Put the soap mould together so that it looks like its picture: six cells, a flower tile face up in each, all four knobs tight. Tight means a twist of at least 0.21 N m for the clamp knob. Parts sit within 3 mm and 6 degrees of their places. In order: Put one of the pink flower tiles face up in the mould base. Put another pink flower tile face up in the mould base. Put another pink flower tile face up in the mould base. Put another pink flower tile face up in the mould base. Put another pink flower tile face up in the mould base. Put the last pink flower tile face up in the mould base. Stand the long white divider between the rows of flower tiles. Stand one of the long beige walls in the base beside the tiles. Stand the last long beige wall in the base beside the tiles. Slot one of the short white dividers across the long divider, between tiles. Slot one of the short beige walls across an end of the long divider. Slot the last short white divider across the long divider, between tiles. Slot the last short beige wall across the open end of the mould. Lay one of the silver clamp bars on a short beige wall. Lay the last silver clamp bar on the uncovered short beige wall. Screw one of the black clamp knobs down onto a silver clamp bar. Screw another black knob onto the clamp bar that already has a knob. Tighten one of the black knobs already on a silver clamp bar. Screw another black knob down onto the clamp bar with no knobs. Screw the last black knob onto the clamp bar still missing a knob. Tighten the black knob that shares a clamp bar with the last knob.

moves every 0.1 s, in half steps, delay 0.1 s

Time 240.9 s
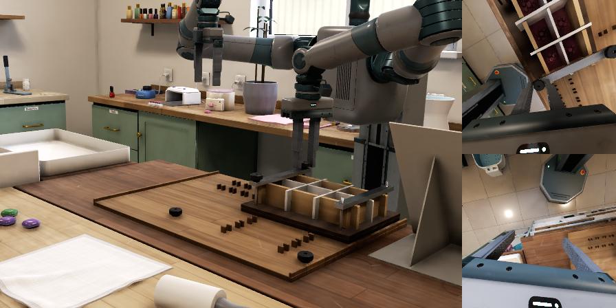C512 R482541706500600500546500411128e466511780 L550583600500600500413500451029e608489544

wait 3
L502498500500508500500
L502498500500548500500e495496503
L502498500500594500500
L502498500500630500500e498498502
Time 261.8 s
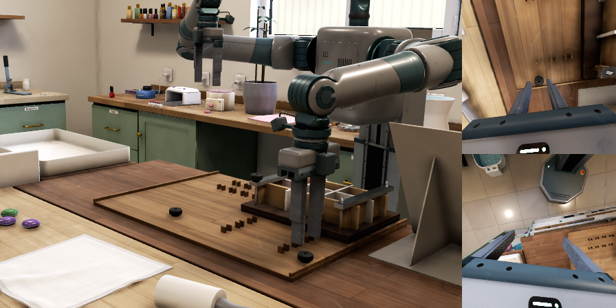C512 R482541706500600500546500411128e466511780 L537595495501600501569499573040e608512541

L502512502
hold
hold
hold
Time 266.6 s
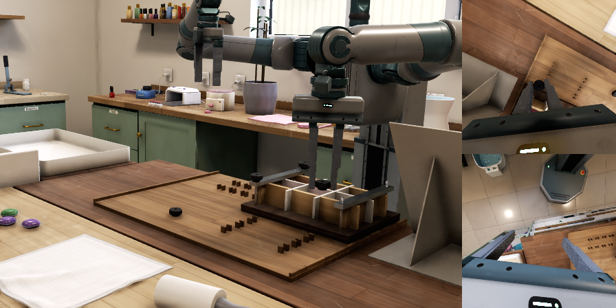C512 R483541706500600500546500411128e466511780 L547572512500600499400500497029e628501541

L530500552500360500500e534500501
L532502552502364500500e534504501
L533506554502368500500e536508502
L530508552502384500500e532506503
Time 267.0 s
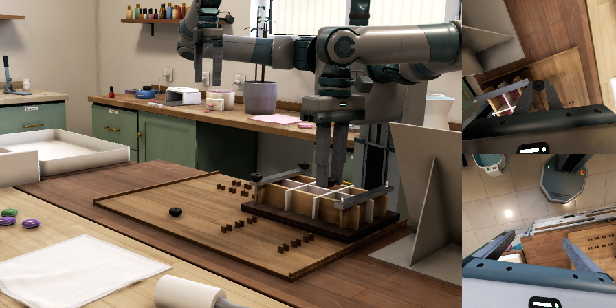C512 R483541706500600500546500411128e466511780 L552573520500600499429499429029e635501541

L527512545502406500500
L521514535500434498500
L515512526500458500500
L511514517
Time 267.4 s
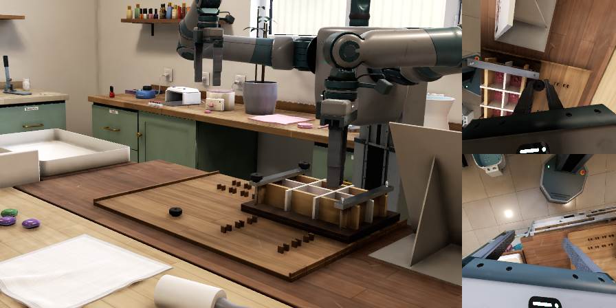C512 R483541706500600500546500411128e466511780 L555575525500600500464500407029e639502541

L506512511500490500500
L505508507
L501506504
hold
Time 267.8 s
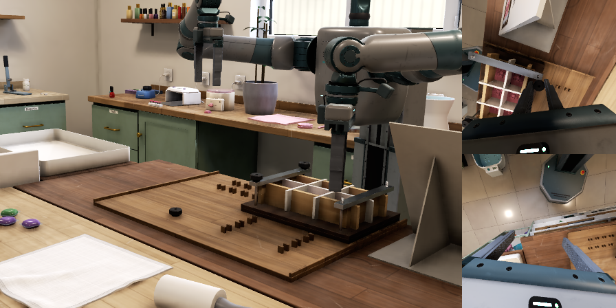C512 R483541706500600500546500411128e466511780 L556577527500600500470500405029e640503541

hold
hold
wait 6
L512500501500490500500
L521502498502480500500
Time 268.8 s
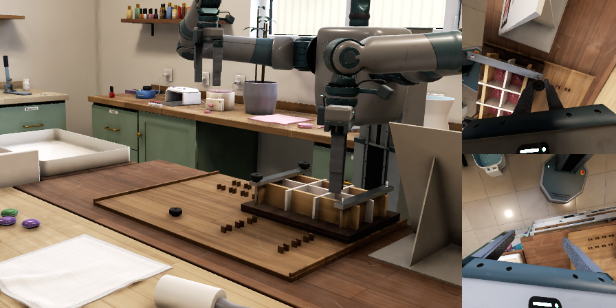C512 R482541706500600500546500411128e466511780 L556578527500600500471500404029e640504541

L525506497502472502500
L521506496502470502500
L515508499500478500500
L508508502
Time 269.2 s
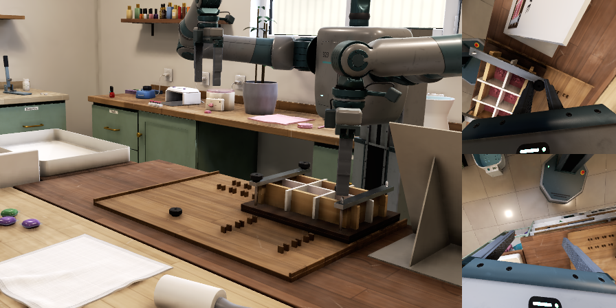C512 R483541706500600500546500411128e466511780 L560579526499600501485500401029e644506542

L503510503
L502510502
L502510502
L502510502500506500500
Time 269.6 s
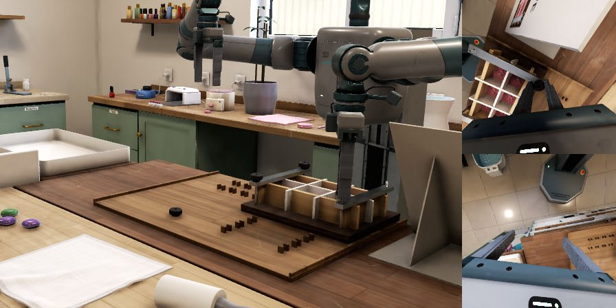C512 R482541706500600500546500411128e466511780 L560581526500600500487500401029e644506542

L502508502500546500500
L502504502500590500500e496498499
L502500502500628500500
L500498502500646500500
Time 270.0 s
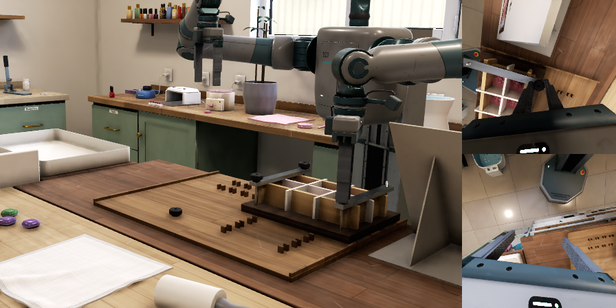C512 R482541706500600500546500411128e466511780 L560582525500600500461500408029e644506542

L500498502500652500500e494498499
L500498502500652500500
L500498502500652502500
L500498502500652502500e496500499
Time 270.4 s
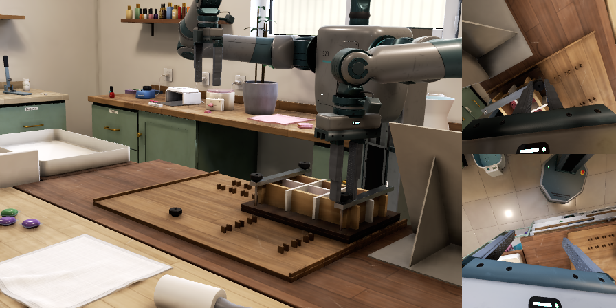C512 R483541706500600500546500411128e466510780 L560582525500600500406500466029e643506541

L499498504500654502500
L497498503500654502500
L497498503500654502500e492496500
L499498504500652502500
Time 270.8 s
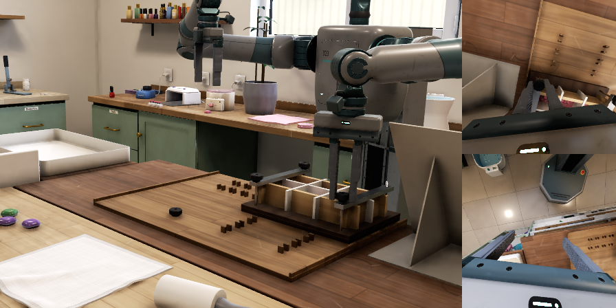C512 R483541706500600500546500411128e466511780 L560582525500600500417500556029e643507541

L499498504500652502500
L499498506500654502500
L499498506500654502500
L499498506500654502500e496498499
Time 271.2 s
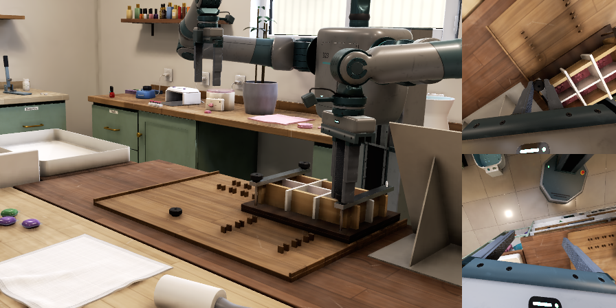C512 R483541706500600500546500411128e466511780 L560582526500600500486500599029e643507541

L499498506500654502500
L501498506500654502500
L501498506500654502500
L501498506500652500500e496500499
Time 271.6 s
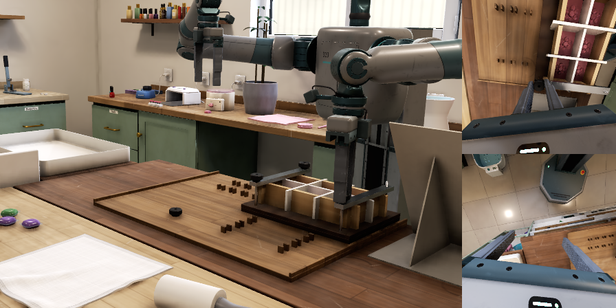C512 R483541706500600500546500411128e466511780 L560582526500600500564500577029e643507541

L501498506500652500500
L501498504500654500500
L501498504500654502500
L503498505500654502500e500500500
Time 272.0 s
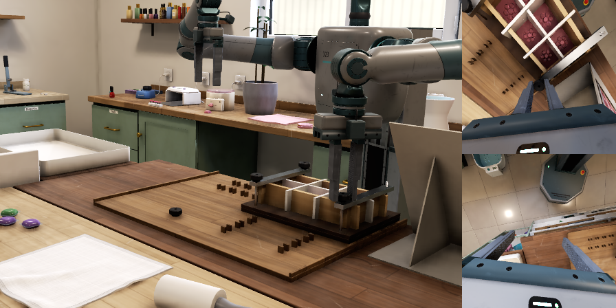C512 R483541706500600500546500411128e466511780 L560582526500600500600500504029e644508541

L503498505500652500500
L503498505500652500500
L502498502500654500500
L502498502500646500500e498500500
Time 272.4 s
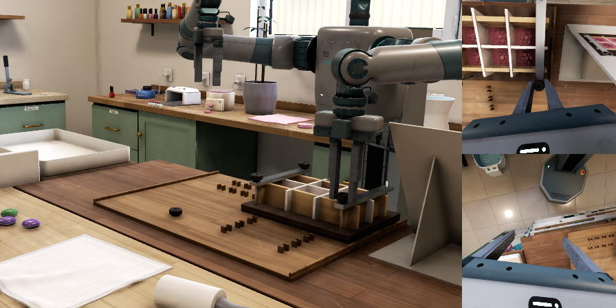C512 R483541706500600500546500411128e466511780 L560582526500600500570500429029e644508541

L502498502500608500500
hold
hold
hold
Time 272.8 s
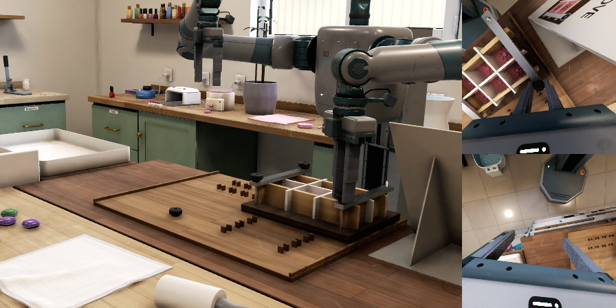C512 R482541706500600500546500411128e466511780 L560582526500600500531500405029e644508541

hold
hold
L501498504500502500515
L501498504500502500507
hold
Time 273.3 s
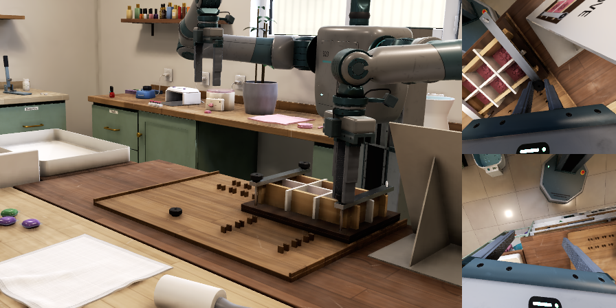C512 R483541706500600500546500411128e466511780 L560582526500600500530500404043e644508541

hold
hold
hold
L502498502500474500500
L502498502500430500500
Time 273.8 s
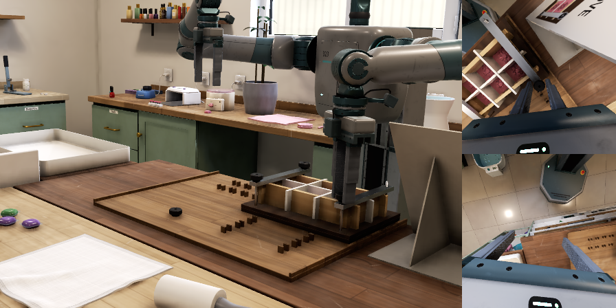C512 R483541706500600500546500411128e466511780 L560582526500600500531500405036e644508541

L502496502500386500500
L502496502500360500500e494492501
L500496502500350500500
L500496502500348500500
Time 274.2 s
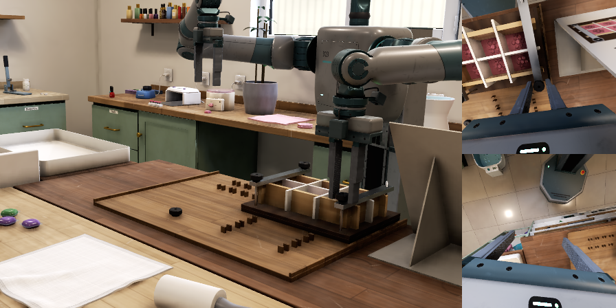C512 R483541706500600500546500411128e466511780 L560583526500600500583500444036e644507541

L500496502500348500500
L502498502500348500500
L502498502500346500500e496496499
L502498502500346500500
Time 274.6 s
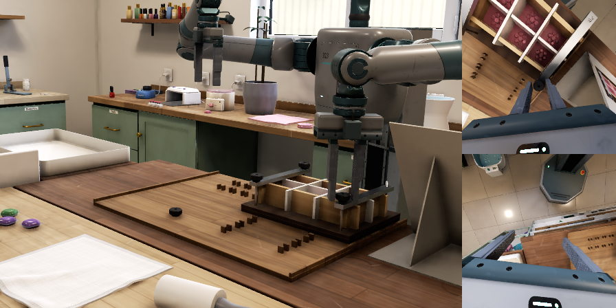C512 R483541706500600500546500411128e466511780 L560583526500600500597500524036e644508541

L500496502500346500500
L500498502500348500500
L500498502500348500500e496498499
L502498502500346500500
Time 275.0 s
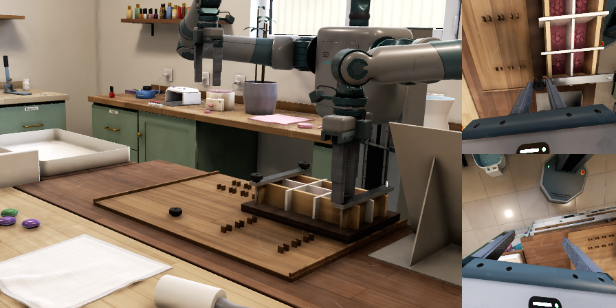C512 R483541706500600500546500411128e466511780 L560582526500600500556500583036e643507541

L502498502500346500500
L501498504500346500500e498496500
L501496504500346500500
L500496502500346500500
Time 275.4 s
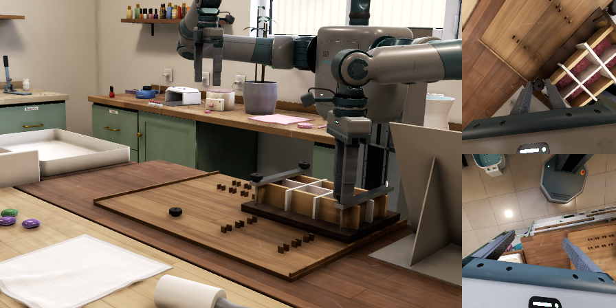C512 R483541706500600500546500411128e466510780 L560582526500600500465499594036e644507541

L502496502500346500500e492492500
L502498502500348500500
L500496502500348500500
L500496502500348500500
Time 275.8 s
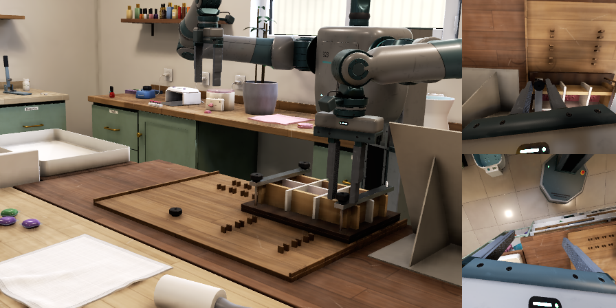C512 R482541706500600500546500411128e466511780 L560582526500600500407499537036e644507542

L500496502500346500500
L502498502500346500500e494496499
L502498502500346500500
L502498502500346498500
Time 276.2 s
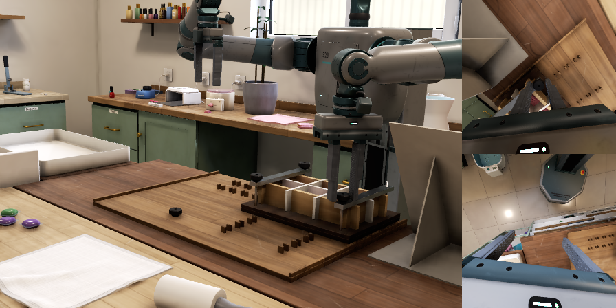C512 R483541706500600500546500411128e466511780 L560582526499600500406499465036e644507541

L502498502500346498500
L500498502500346500500e492492500
L499498504500372500500
L501496504500416500500
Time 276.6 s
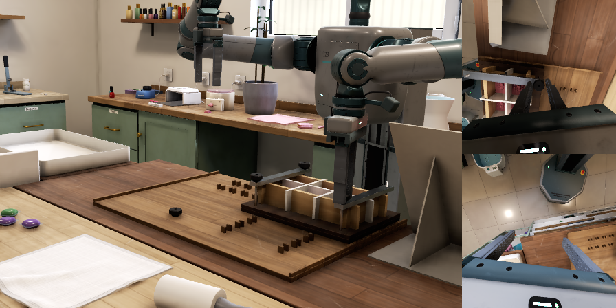C512 R482541706500600500546500411128e466511780 L560583526500600500471500404036e643506542

hold
L502496502
hold
hold
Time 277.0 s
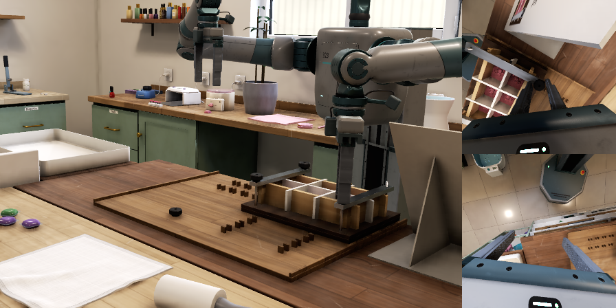C512 R483541706500600500546500411128e466511780 L560582526500600500489500401036e643506542

L502498502500500500464
hold
hold
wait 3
L502498502500508500500
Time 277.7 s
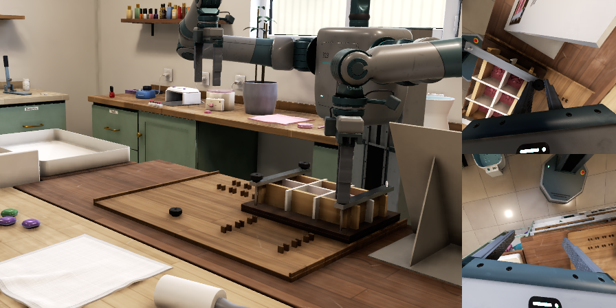C512 R482541706500600500546500411128e466511780 L560582526500600500489500401028e643506542

L502498502500548500500
L502498502500592500500
L502498502500630500500
L502498502500646502500e494498499
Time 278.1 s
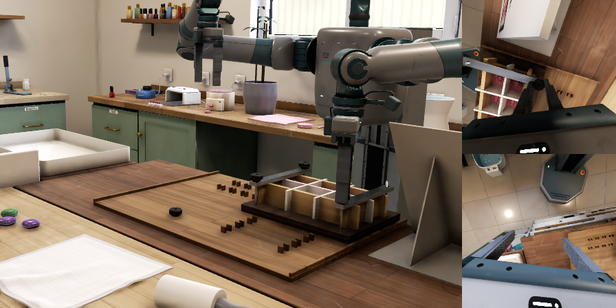C512 R483541706500600500546500411128e466511780 L560582526500600500453500412028e643506542

L502498502500652502500
L502498502500654502500
L502498502500654502500
L502498502500654502500
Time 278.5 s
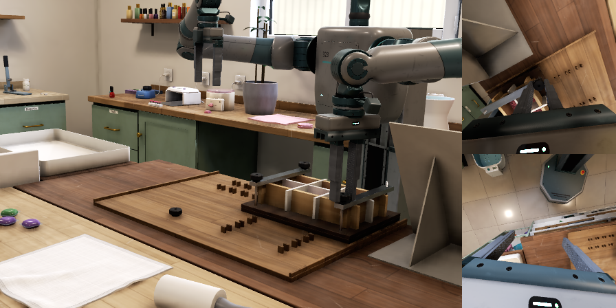C512 R482541706500600500546500411128e466511780 L560582526500600500403500476028e643506541

L502498502500654502500e498500500
L500498502500654502500
L500498502500654502500
L500498502500654502500
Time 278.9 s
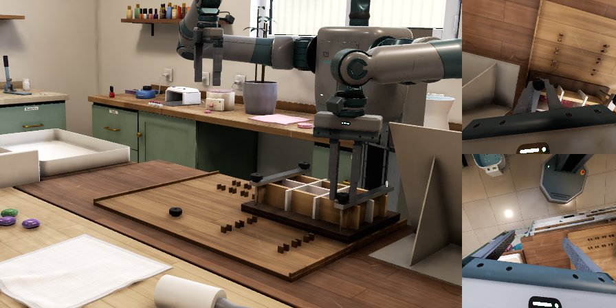C512 R483541706500600500546500411128e466511780 L560582526500600500412500547028e643507541

L500498502500654502500e498500500
L500498502500654502500
L500498502500654502500
L500498502500654502500
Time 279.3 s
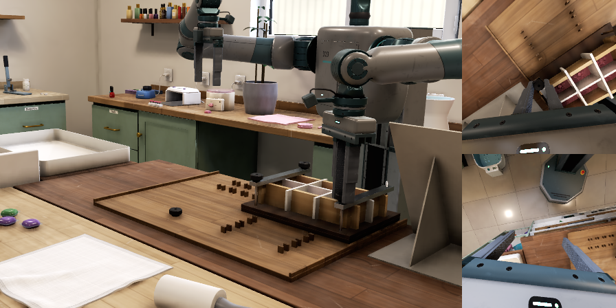C512 R483541706500600500546500411128e466511780 L560583526500600500476500597028e643507541

L500498502500654500500e498500500
L499498504500654500500
L499498504500654500500
L499498504500654500500e494494501
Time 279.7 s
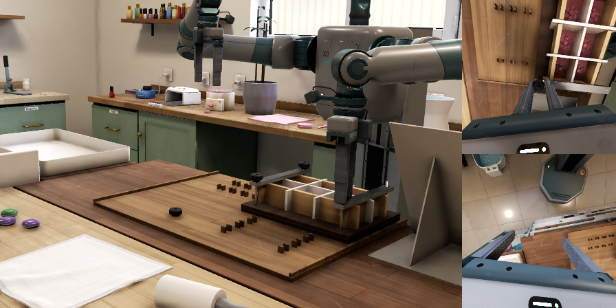C512 R483541706500600500546500411128e466511780 L560583525500600500556500583028e643507541

L499498504500654500500
L499498504500654500500
L501498504500654500500
L501498504500656500500
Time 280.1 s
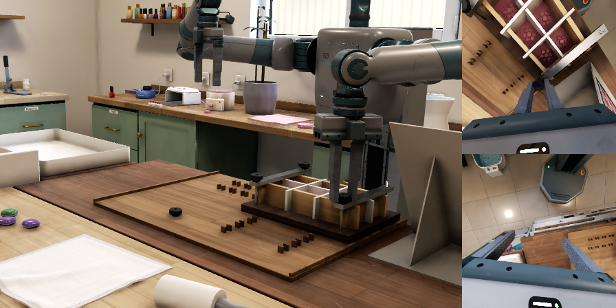C512 R483541706500600500546500411128e466511780 L560583525500600500600500503028e644507541

L501498504500656500500e492496498
L501498504500654500500
L501498504500654500500
L501498504500646500500
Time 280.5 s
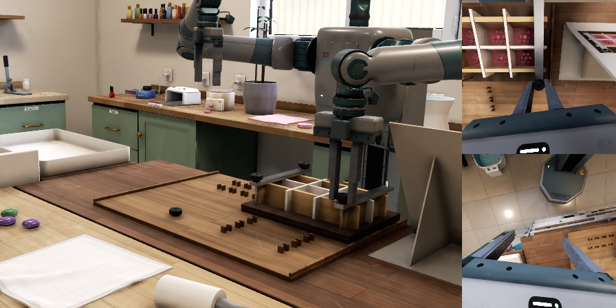C512 R482541706500600500546500411128e466511780 L560583525500600500576500434028e644507541

L501498504500608500500
L501498504500562500500
hold
hold
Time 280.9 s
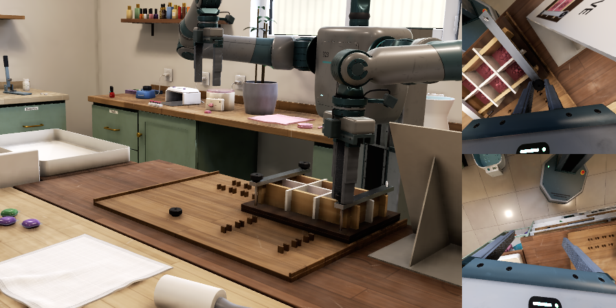C512 R482541706500600500546500411128e466511780 L560583526500600500528500404028e643508541

hold
hold
L501498504500500500515
L501498504500500500508
L502498502
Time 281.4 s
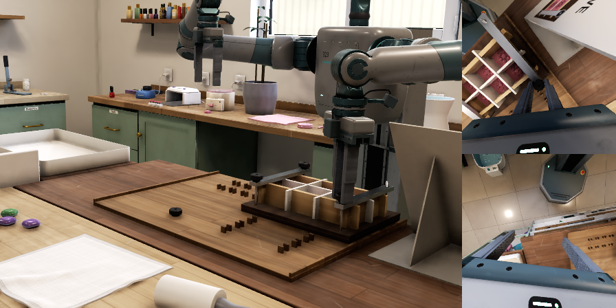C512 R483541706500600500546500411128e466511780 L560583526500600500527500404040e643508541

hold
hold
hold
L502496502500476500500
L502496502500430500500
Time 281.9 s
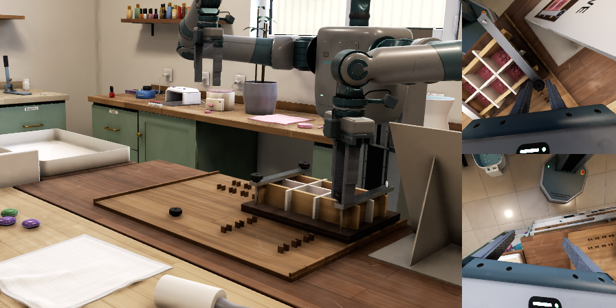C512 R483541706500600500546500411128e466511780 L560583526500600500527500404036e644508541

L502496502500388500500e496496499
L502498502500360500500
L502498502500350500500
L501498504500346500500e492492500
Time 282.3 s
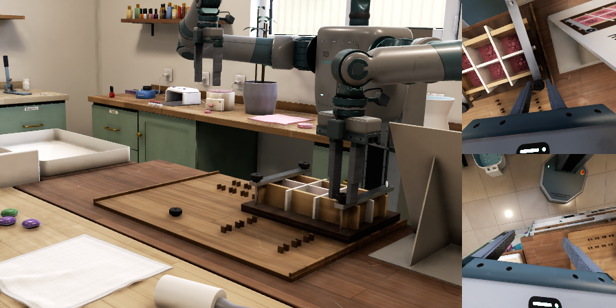C512 R483541706500600500546500411128e466510780 L560583526500600500575500434036e644508541

L502496502500346500500
L500496502500346500500
L500496502500346500500
L502498502500346500500
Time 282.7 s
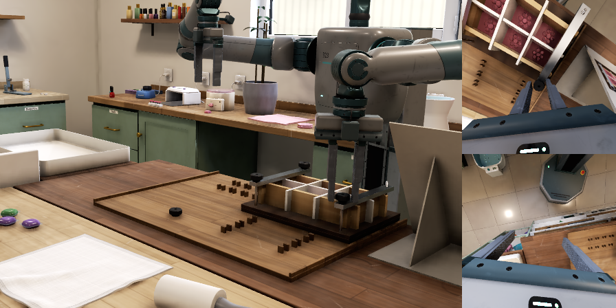C512 R482541706500600500546500411128e466511780 L560583526500600500599500512036e643507541

L502498502500346500500e494496499
L502498502500346500500
L502496502500346500500
L501498504500346500500
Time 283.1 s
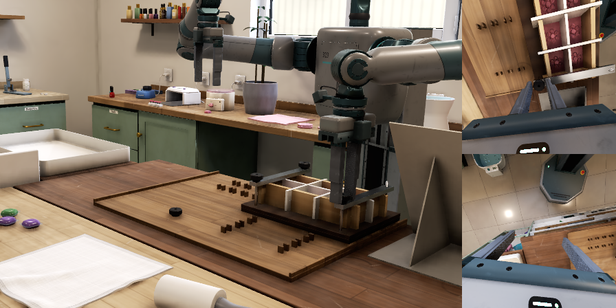C512 R483541706500600500546500411128e466511780 L560583526500600500557500582036e643507541

L501498504500346500500e498498500
L502498502500346500500
L500496502500346500500
L500496502500346500500e492492500
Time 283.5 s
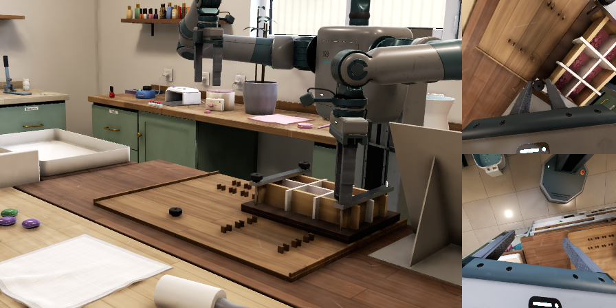C512 R482541706500600500546500411128e466511780 L560583526500600500477500597036e643507541

L502496502500346500500
L502496502500346500500
L502496502500346500500
L502498502500346500500e496496499
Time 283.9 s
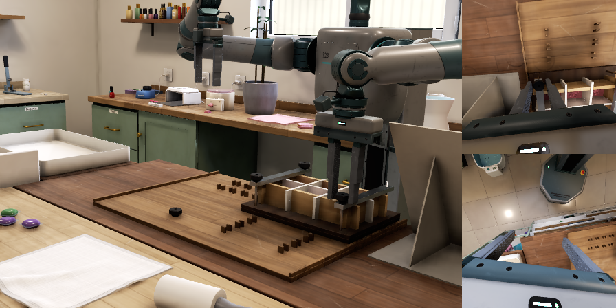C512 R482541706500600500546500411128e466511780 L560583526500600501412500547036e644507542

L502498502500346500500
L500498502500346500500
L499498504500346500500
L500498502500346500500e494496499
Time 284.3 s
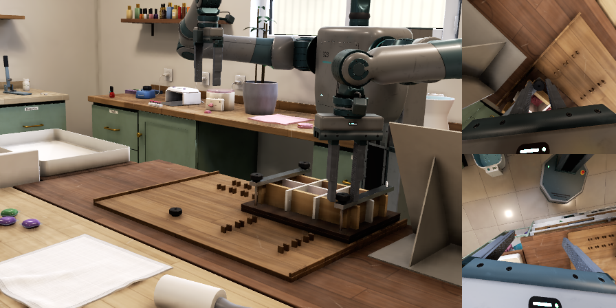C512 R483541706500600500546500411128e466511780 L560583526499600500406500466036e644507541

L502496502500346498500
L502496502500344498500
L502498502500370500500
L501498504500416500500
